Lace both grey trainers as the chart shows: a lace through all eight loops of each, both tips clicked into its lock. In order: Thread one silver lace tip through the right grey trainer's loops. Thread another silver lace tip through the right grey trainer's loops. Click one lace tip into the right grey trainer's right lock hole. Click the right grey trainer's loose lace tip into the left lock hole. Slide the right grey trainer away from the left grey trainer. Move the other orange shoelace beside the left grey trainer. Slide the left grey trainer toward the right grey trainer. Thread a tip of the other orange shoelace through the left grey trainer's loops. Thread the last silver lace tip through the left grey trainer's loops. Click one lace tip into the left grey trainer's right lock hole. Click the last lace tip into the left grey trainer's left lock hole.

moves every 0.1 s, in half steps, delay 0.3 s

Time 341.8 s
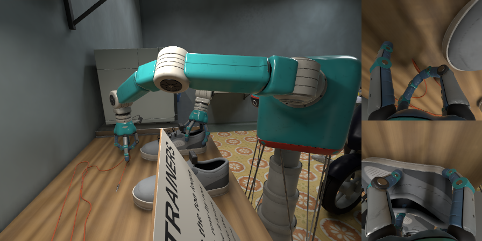C517 R512576424475591468582502442091t500443623i559500624m500548623r446500623e557514504 L443581413500600500597500526000t500504612i576500622m500495612r425500622e495503370

Ri450497490r548498487 Lt500510499i515500491m500491499r486500491
Ri450497491r548497487 Lt500511500i511500492m500490500r488500491
Ri450497491r548497487 Lt500507501i508500494r490500493
Ri450497490r548497487 Lm500496501
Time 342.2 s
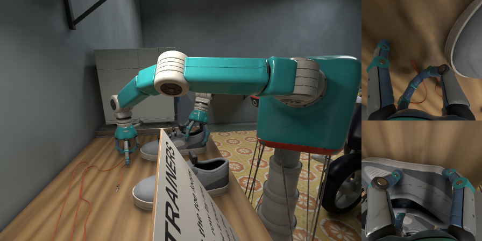C517 R512576424475591468582502442091t500443623i559500624m500548623r446500623e557514504 L443584414500600500597500526000t500506611i583500618m500494611r418500619e495504371

Ri450497490r548497487 Lt500499500
Ri450497491r548497487 L500488500t500499500
Ri450497491r548497487 L500470500
Ri450497491r548497487 L502454500
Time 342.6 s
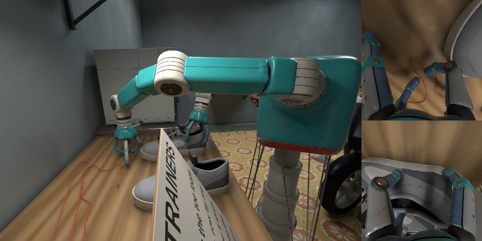C517 R512576424475591468582502442091t500443623i559500624m500548623r446500623e557514504 L443584413500600500597500526017t500515611i596500609m500485611r405500609e495504371

Ri450497490r548497487 L502448500e505466495
Ri450497490r548497487 L500456498e504470501
Ri450497491r548497487 Le502486500
Ri451497491r548497487
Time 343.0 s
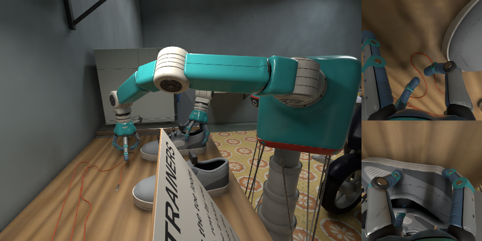C517 R512576424475591468582502442091t500443623i559500624m500548623r446500623e557514504 L443578414500600500597500526016t500515611i597500608m500485611r404500609e496499370

Ri451497491r548497487
Ri450497491r548497487 L502498500
Ri451497491r548497487 L501494494
Ri451497491r548497487 L498488481
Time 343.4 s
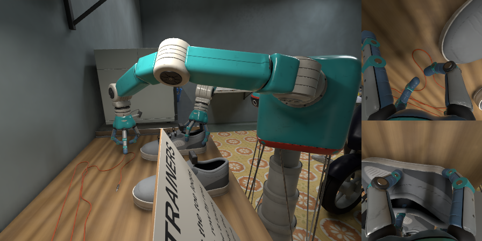C517 R512576424475591468582502442091t500443623i559500624m500548623r446500623e557514504 L443574413500600500597500526016t500515611i597500608m500485611r404500609e496497370

Ri451497491r548497487 L492480459
Ri451497491r548497487 L488470434
Ri451497491r548497487 L486468415
Ri451497491r548497487 L487470401
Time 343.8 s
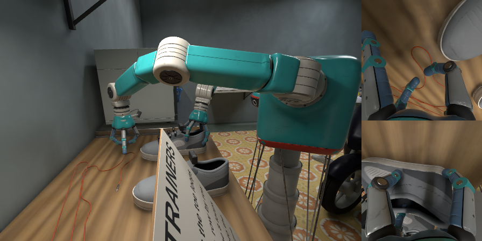C517 R512576424475591468582502442091t500443623i559500624m500548623r446500623e557514504 L443573411500600500597500525016t500515611i597500608m500485611r404500609e496497368

Ri451497491r548497487 L488478393
Ri451497491r548497487 L488488393500498500500
Ri451497491r548497487 L490496394
Ri451497491r548497487 L491498390498498498500
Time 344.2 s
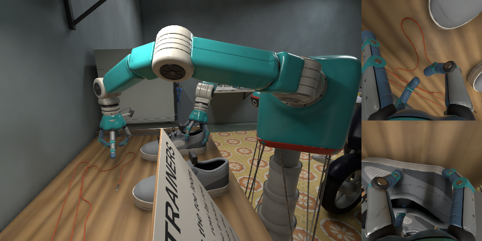C517 R512576424475591468582502442091t500443623i559500624m500548623r446500623e557514504 L439566389499600500597501526016t500515611i597500608m500485611r404500609e498492352

Ri451497491r548497487 L491498390e516500454
Ri451497491r548497487 L491498390500498500500
Ri451497491r548497487 L492498396
Ri451497491r548497487 L494500396500498500500
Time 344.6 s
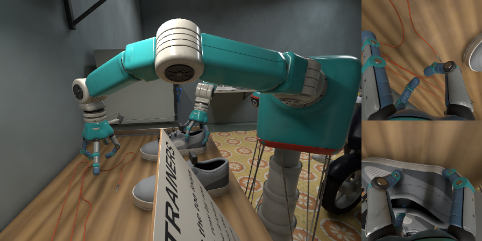C517 R512576424475591468582502442091t500443623i559500624m500548623r446500623e557514504 L437566369500600500596500527016t500515611i597500608m500485611r404500609e500493342

Ri451496491r548497487 L493510409
Ri451496491r548497487 L495532429498498500500
Ri451496491r548497487 L497544456
Ri451496491r548497487 L498540481
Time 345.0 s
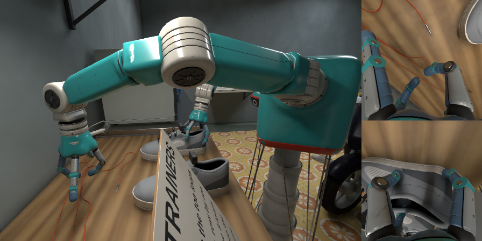C517 R512576424475591468582502442091t500443623i559500624m500548623r446500623e557514504 L435567344500600501596500528016t500515611i597500608m500485611r404500609e504495332

Ri451496491r548497487 L499526496
Ri451496491r548497487 L502512500
Ri451496491r548497487
Ri451496491r548496487
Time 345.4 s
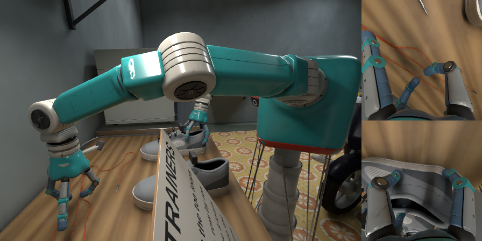C517 R512576424475591468582502442091t500443623i559500624m500548623r446500623e557514504 L434575339500600500596500529016t500515611i597500608m500485611r404500609e503500332

Ri451496491r548496487
Ri451496491r548496487 L502500502500498500500
Ri451496491r548496487 L505508507500496500500
Ri451496491r548496487 L509520516500490500500
Ri451496491r548496487 L515534524500484500500
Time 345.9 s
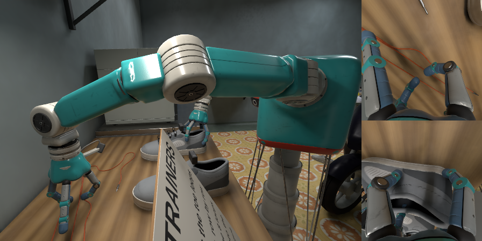C517 R512576424475591468582502442091t500443623i559500624m500548623r446500623e557514504 L434576339500600500596500529016t500515611i597500608m500485611r404500609e503501332

Ri451496491r548496487 L515544526500482500500
Ri451496490r548496487 L512542519500486500500
Ri451496490r548496487 L508532512502492500500
Ri451496490r548496487 L505520505
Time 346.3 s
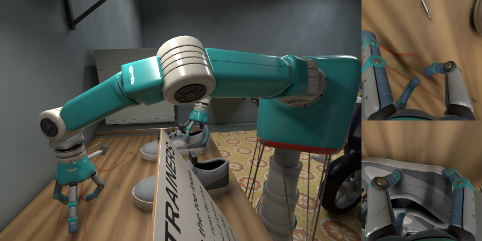C517 R512576424475591468582502442091t500443623i559500624m500548623r446500623e557514504 L436581342500600500594500535016t500515611i597500608m500485611r404500609e503502332

Ri451496491r548496487 L502510500
Ri451496491r548496487 L500502500
Ri451496490r548496487
Ri451496490r548496487 Lt500500501m500500501
